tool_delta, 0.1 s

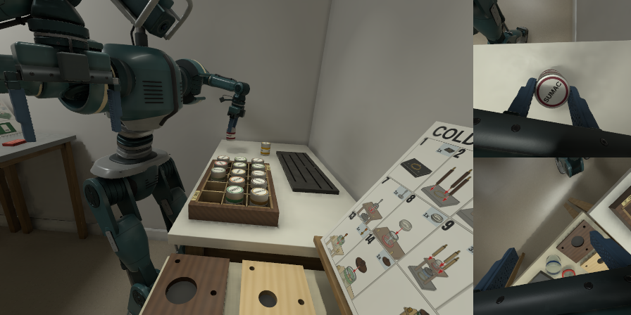R -260 84 362, -1 100 0, 65 0 76, 110. L -16 224 1137, -21 98 7, 32 0 95, 48. Base. Camera 347, 2 32 95, 100 -5 0

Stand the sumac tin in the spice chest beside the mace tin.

R500500500 L484472470500501504492 B500500500
